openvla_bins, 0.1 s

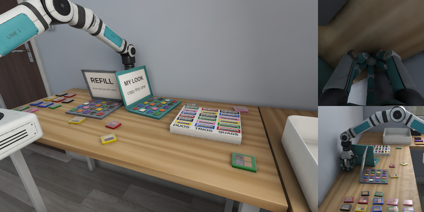R -161 -71 1010, 5 92 38, 38 -37 85, 24, tips 0 -19 147, 19 -6 146, 12 16 146, -12 16 146, -18 -6 147. Base. Camera 333, -4 -92 -38

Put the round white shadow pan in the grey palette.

117 123 123 128 128 128 14 128 128 128 128 128 128 128 128 128 128 128 128 128 128 128 128 128 128
